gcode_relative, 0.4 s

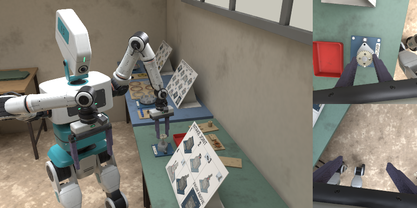R 497 -155 1108, 0 0 -100, 0 -100 0, 128. L 270 375 902, 5 0 -100, -25 -97 -1, 44. Base. Camera 1370 -538 1756, -71 56 -42, 63 78 -2

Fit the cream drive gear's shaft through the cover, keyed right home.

T2 G91 G1 X-0.3 Y0.9 Z-10.9 A-0.4 B-0.3 C0.0 S34.3
